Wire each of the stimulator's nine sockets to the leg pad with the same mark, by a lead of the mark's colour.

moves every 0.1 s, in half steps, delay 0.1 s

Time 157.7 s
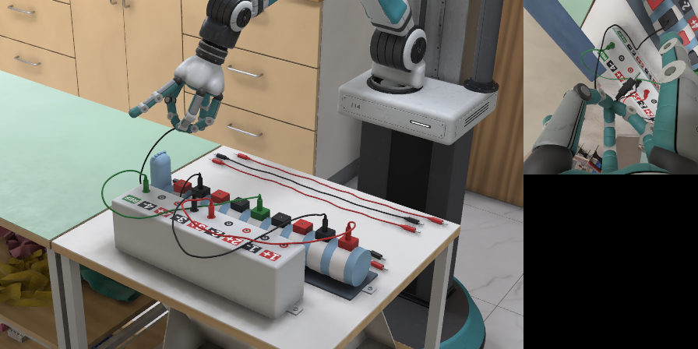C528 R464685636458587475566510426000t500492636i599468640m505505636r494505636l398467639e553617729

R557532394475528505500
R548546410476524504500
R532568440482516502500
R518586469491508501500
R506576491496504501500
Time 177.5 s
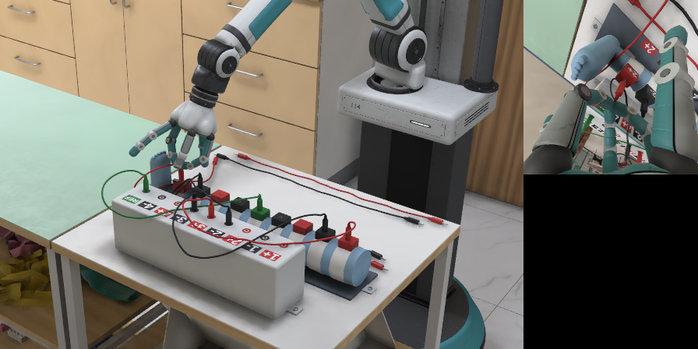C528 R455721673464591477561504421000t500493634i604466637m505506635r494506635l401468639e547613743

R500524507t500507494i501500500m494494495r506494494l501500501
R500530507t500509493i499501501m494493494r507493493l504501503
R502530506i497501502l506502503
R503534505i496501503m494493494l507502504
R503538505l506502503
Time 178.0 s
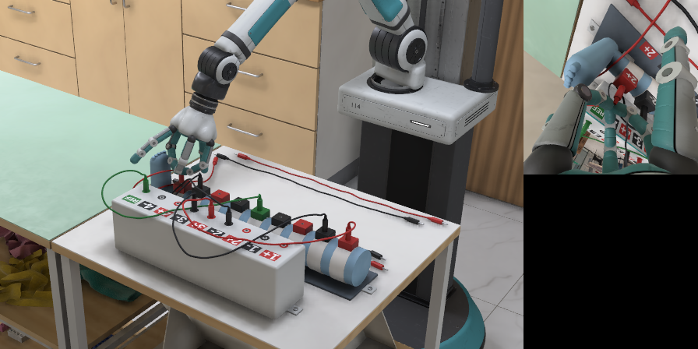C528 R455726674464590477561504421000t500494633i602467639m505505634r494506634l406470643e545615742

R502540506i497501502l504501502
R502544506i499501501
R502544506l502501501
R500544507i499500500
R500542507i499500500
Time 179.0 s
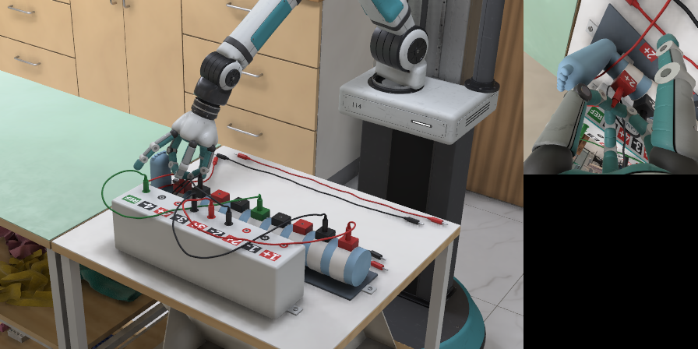C528 R455727674462590478560506420000t500494632i595469643m505505633r494506634l410471645e544616740

R500530507t500514489i500500499m491489490r510488489l497499499
R500518507t500517485m489486487r512486485l496498498
R500506507t500510490i506498496m493491491r508491490l492497495
R500496507t500497497i514495491m500502497r501501496l487496492
R501488504t500488499i514495491m505509499r495508498l484495489
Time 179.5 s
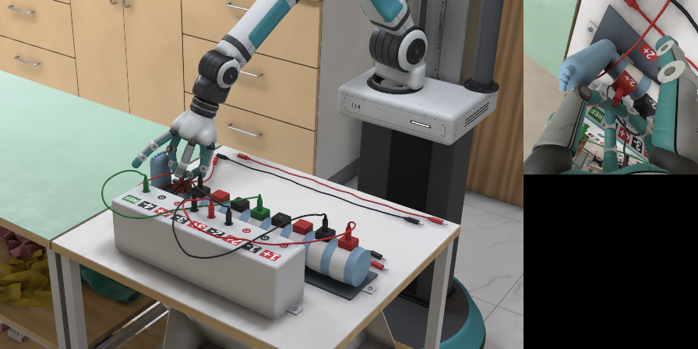C528 R455726674464591478561505421000t500494632i599468640m505505632r494506633l403469641e545615741

R501482504t500487500i512496491m506510500r494509499l485495489
R502482506t500487502i508497493m507510502r494510501
R499486506t500490502r498504501l494498495
R498488504500500500500t500493503m501502501
R498484504m499499500
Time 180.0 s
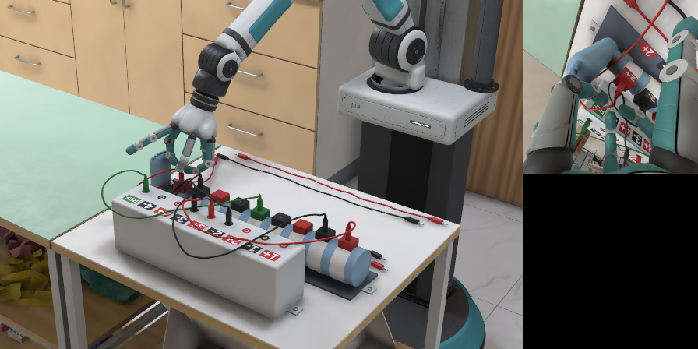C528 R455723674464591478561505421024t500479632i611464631m512516633r489516632l387463629e546614743

R499470503
R501458502t500501500r501499500
R501456502t500504499i501500499r499500500
R502456503500498500500t500507495i500501500m497496497r503496497l501500501
R506448516504494499500t500502499i501500499m499499500r501499500l501500500
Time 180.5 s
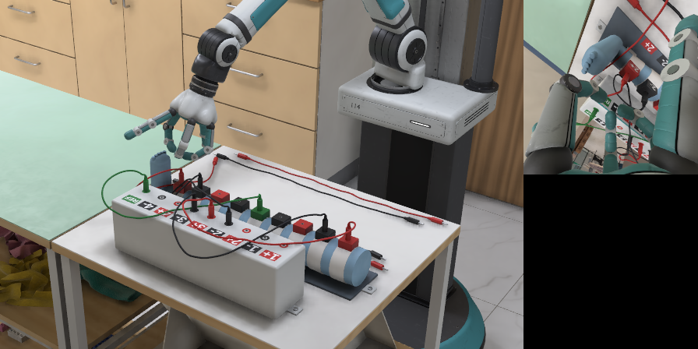C528 R455713674464591478561505421021t500480632i611464631m510514632r489515632l387463629e550611745

R511440534508486497500t500501500m500500501r500500501
R519456564516474494500t500505497i501499499m497496497r503496497l502501501
R530482591523464492500t500500501i503499497m501500501r500500501l498499498
R534502607525456488500t500501500m499499499r501499499
R536514614526450485500t500504498i499500500m498496498r503496498l498499498
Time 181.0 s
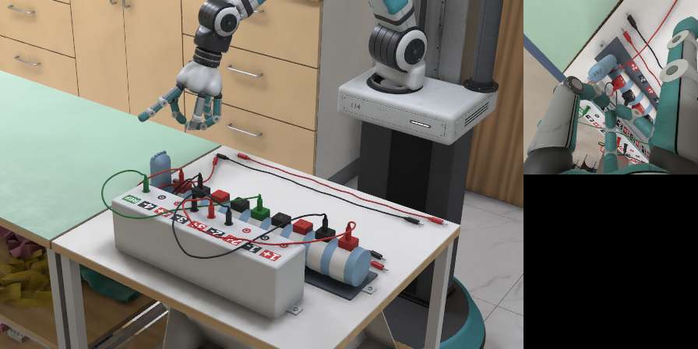C528 R462705693475596484581511442015t500483631i611464631m509512631r491512631l391464633e556605754

R537528612524450486500t500500501i503499497m501502501r499501501l496499496
R535540606522452485500
R533558599519456485500i504499496l496499496
R530572591517460486500i504499496l497499498
R526578581513464487500i503499497
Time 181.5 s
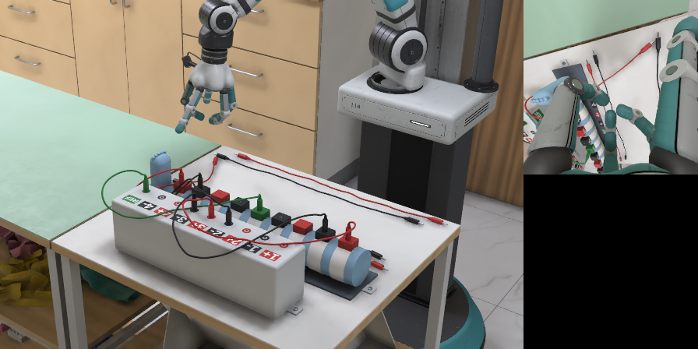C528 R471718722493600496598506484017t500483632i610464632m510514632r490513632l390464632e556604761

R521574568509470489500i502499498l496499496
R517558547507480493500i502499498l498499498
R511538527504488495500i503499497
R505520511
R501510504
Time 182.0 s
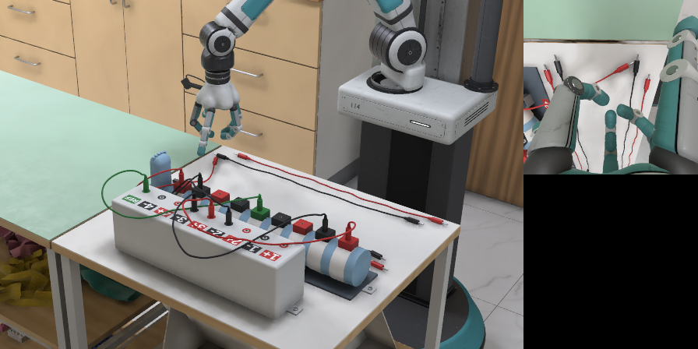C528 R475732733500600500600500501017t500483632i611464631m510514632r490513632l387463629e550606761

hold
R500500500
hold
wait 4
R503500501
hold
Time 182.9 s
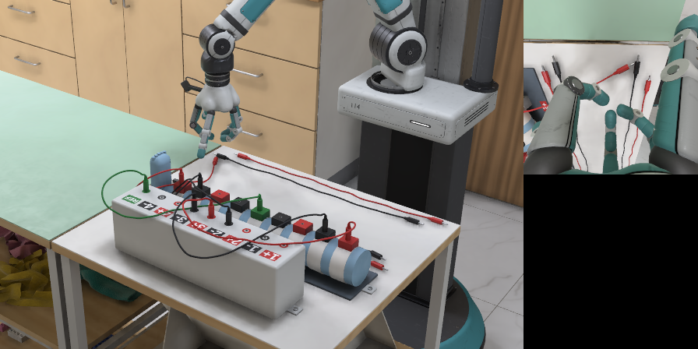C528 R475733733500600500600500501017t500483632i612464630m510514632r490513632l387463629e549606761

R503498501
hold
hold
R497516502500506500500
R492536503500514500500
R488552503500520500500
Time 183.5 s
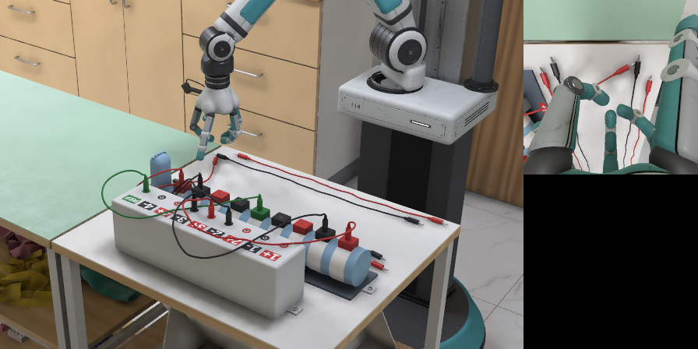C528 R474737733500600500600500496017t500483632i612464630m510514632r490513632l387463629e547608760

R487560506500522500500
R489554505499518503500
R495544503499510503500
R499534503500504500500
R501528502500502500500
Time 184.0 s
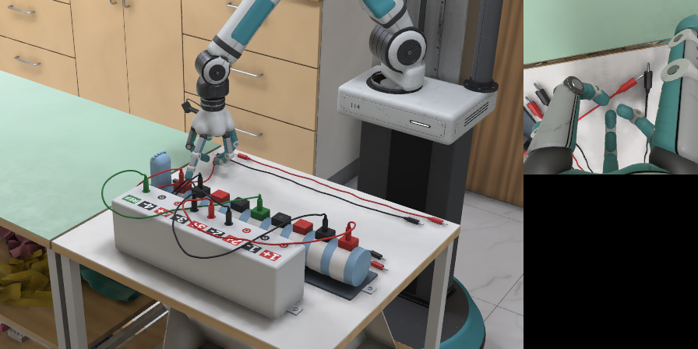C528 R472751733500600500599500483017t500483632i612464630m510514632r490513632l387463629e538614757

R501520502
R501512502
R501508502
hold
hold
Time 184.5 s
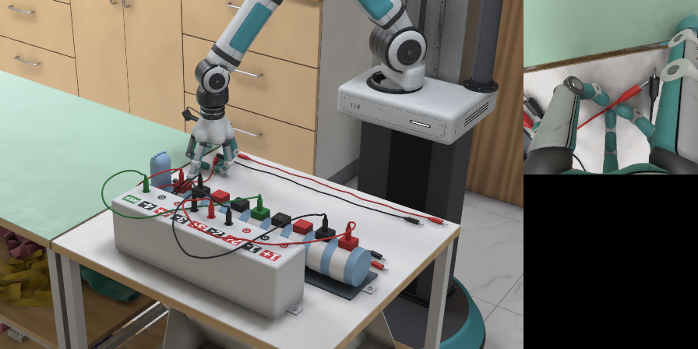C528 R472754733500600500598500483017t500483632i612464630m510514632r490513632l387463629e536616756

Rt500501500i501500499m499499500r501499500
Rt500504500m498496500r503496500
hold
Rt500504500m497496500r503496500
Rt500504500m497496500r503496500
Rt500504500m497496500r503496500
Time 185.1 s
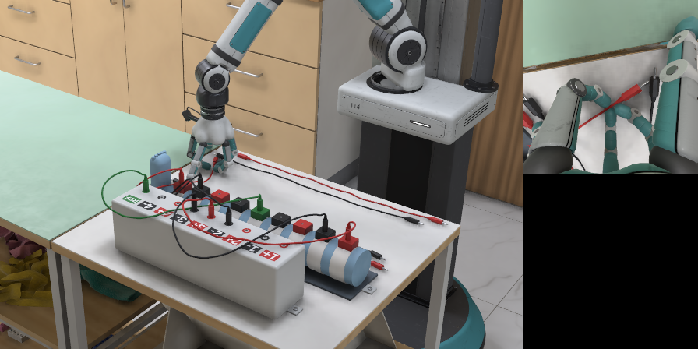C528 R472754733500600500598500483008t500487632i611464631m508510632r493509632l387463629e536616756

Rt500504500m497496500r503496500
Rt500505500m496496500r504495501
Rt500505500m495495501r505495501
Rt500505500m495495501r505495501
Rt500501499m494494499r502499498
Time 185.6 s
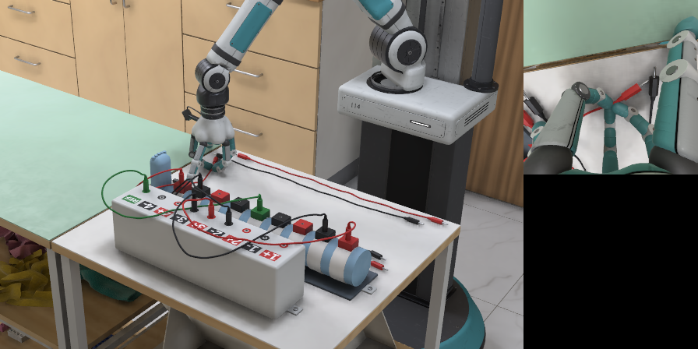C528 R472754733500600500598500483000t500491634i611464631m506506635r495505635l387463629e536615756

Rt500504496m496497497r504497497
Rt500506495i500500499m495495496r506496496l502501502
Rt500509493i497501503m494494494r507494495l506502505
Ri494502505r507494495
R501498502i494502505l506502505
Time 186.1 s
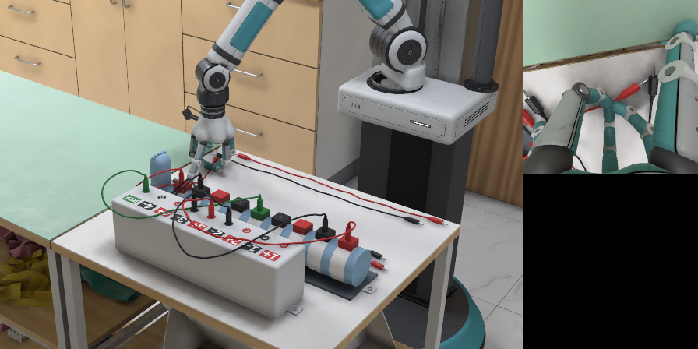C528 R472754733500600500598500483000t500491635i608465634m506505636r494504635l390464632e536615756

R500488500i494502505l506502505
R501476497i495502504m493494494l506502505
R500464493l506502505
R501454487l506502504
R500454483l506502504
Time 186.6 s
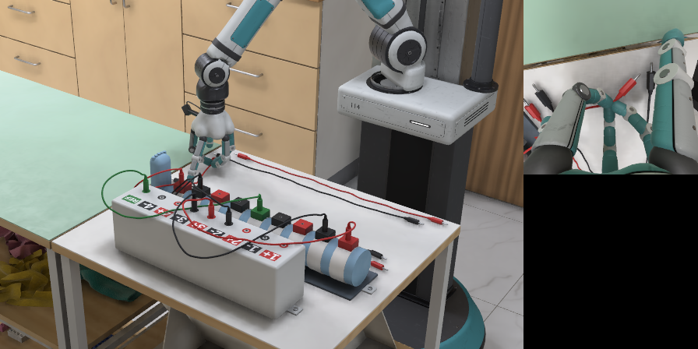C528 R472748732500600500598500483000t500491635i601468639m506505636r494504636l398467638e540612757

R499470488l503501502
Ri499500500l504502502
R500498500
hold
Ri496501502l504501502
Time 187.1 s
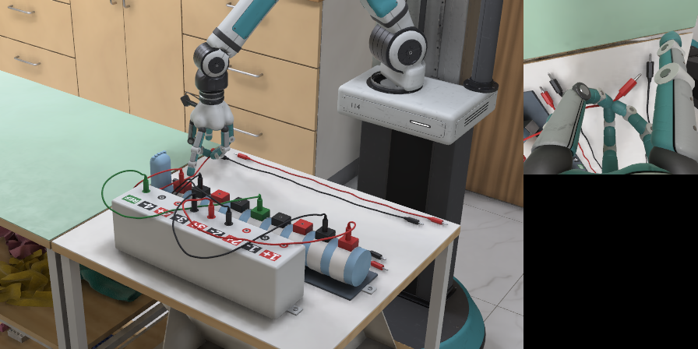C528 R471743730500600500598500483000t500491635i599468640m506505636r494504636l405469643e542611757

R501496502i494502503l504501502
R500480500t500507495m494495495r506495496l504501502
R497458495498502501500i495502503
R488428482498504504500r506496496
R478402471498508504500t500506495i499500500m495496495l498499499
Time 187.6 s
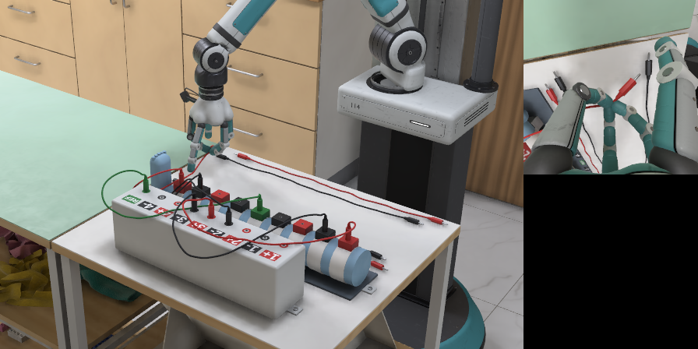C528 R471737729499600500598501482000t500491635i593470643m506505636r494504636l409471645e546609758

R468388459496510505500i501499499l497499498
R462386451494512506500i503499498r505496496l495499497
R455392441493514507500i504499498m495496496l496499497
R451400434491516508500i504499498l496499498
R446410428490518509500i504499498l497499498
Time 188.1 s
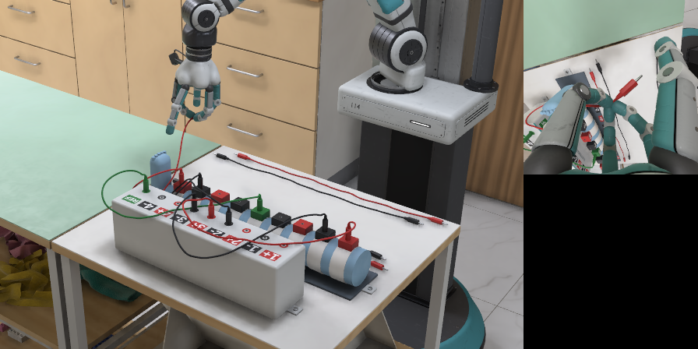C528 R460707715493600495595506471000t500491635i595469642m506505636r494504636l405469642e550607757

R442416421491520511500l497499499
R443420415489520512500r505497497l498499499
R448422412488518511500i502499499
R463428406487520509500
R481442397485520510500
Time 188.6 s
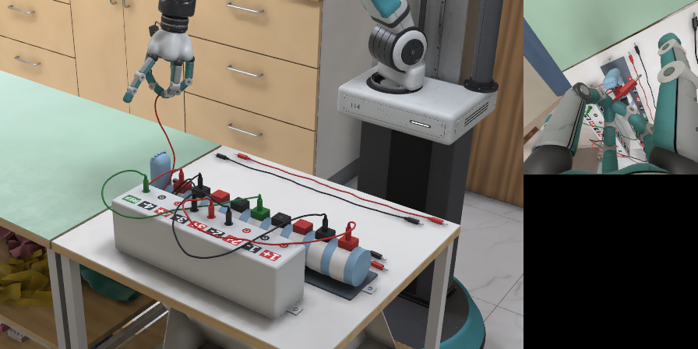C528 R444685691482598488588511453000t500491635i599468640m506505636r494504636l402468640e543613748

R507466389485520513500l499500499
R530488388483522511500
R553504389482524510500
R567512392481524511500i500500499
R575516394481522511500
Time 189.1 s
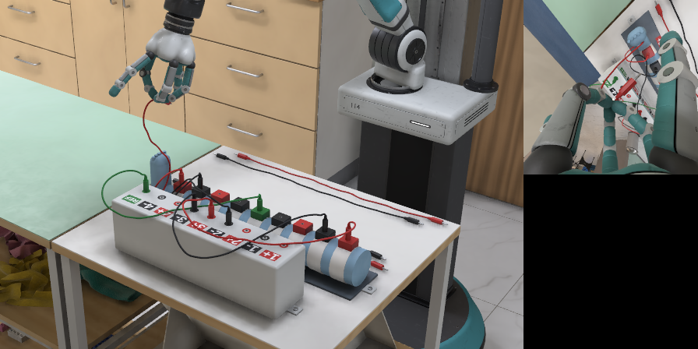C528 R451680660469593480574510434000t500491635i599468640m506505637r494504636l401468639e548614739

R578516394481522511500
R578516394480522509500
R577516395478522507500
R574516395478520507500
R571518394478520507500
